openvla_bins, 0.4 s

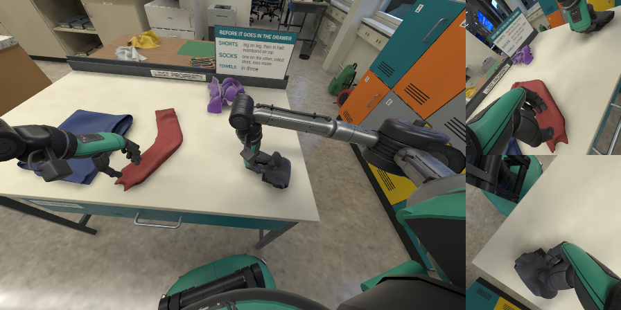R 126 37 490, 84 35 42, -55 52 66, 3, tips 20 46 122, 20 66 125, 4 62 124, -12 60 122, -28 61 109. L -292 33 428, -5 62 79, -52 65 -55, 36, tips 15 -21 124, 21 -72 125, 4 -73 125, -13 -73 121, -28 -74 109. Base. Head -17 41. Camera 1226, 6 -61 -79

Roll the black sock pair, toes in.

128 128 128 128 128 128 75 124 90 142 129 146 133 127 139 131 128 134 128 128 135 128 128 128 128 128 128 128 95 128 128 128 128 128 128 128 128 128 128 128 128 128 128 128 128 128 128 128 128
